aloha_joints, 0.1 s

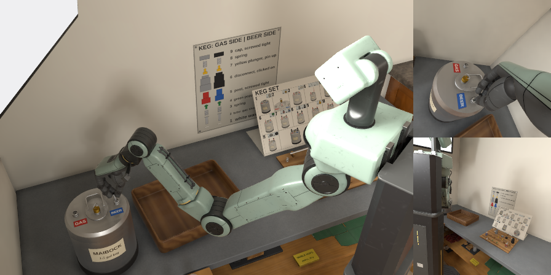R joints -23 40 104 -1 -107 1, 669 263 1054, 0 0 -100, 93 35 0, 3, tips 20 45 148, 31 67 150, 8 67 150, -14 52 67. Torso joints 601. Base. Camera -234 819 2115, 51 -58 -64, -76 -64 -3
[-0.397, 0.699, 1.820, -0.021, -1.872, 0.021, 0.03, 0.020, 0.045, 0.148, 0.031, 0.067, 0.150, 0.008, 0.067, 0.150, -0.014, 0.052, 0.067, 0.601, 0.000, 0.000, 0.000]

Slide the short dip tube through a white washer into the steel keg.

[-0.398, 0.701, 1.814, -0.022, -1.868, 0.021, 0.00, 0.021, 0.053, 0.146, 0.029, 0.061, 0.148, 0.008, 0.063, 0.148, -0.014, 0.052, 0.067, 0.601, 0.000, 0.000, 0.000]
